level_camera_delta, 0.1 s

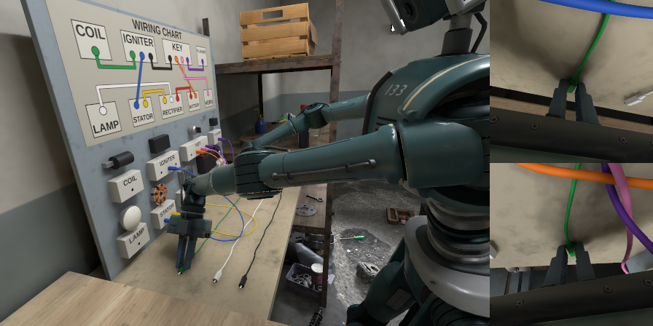R -10 454 1098, -6 82 56, -99 0 -11, 13. L -192 454 530, -18 82 -54, 95 0 -31, 13. Base. Camera 471, -2 32 95, 100 6 0

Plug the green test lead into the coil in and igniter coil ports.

R502499499500500500487 L500498501500500500487
